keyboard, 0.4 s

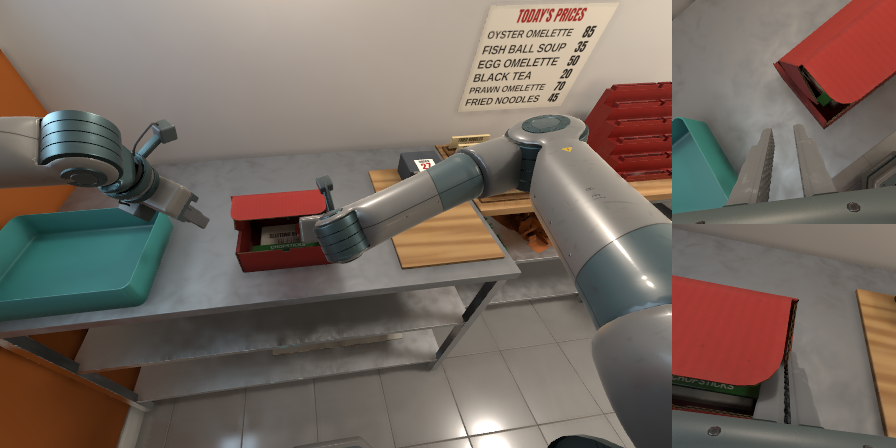R -19 492 491, -11 63 77, 99 -2 16, 2. L -287 412 411, 3 89 45, 92 15 -37, 24. Base. Head -7 46. Camera 1429, 0 72 69, 100 0 0

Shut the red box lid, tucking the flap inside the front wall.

R> x2 L> d26 r44 w20 k5 e15 j5
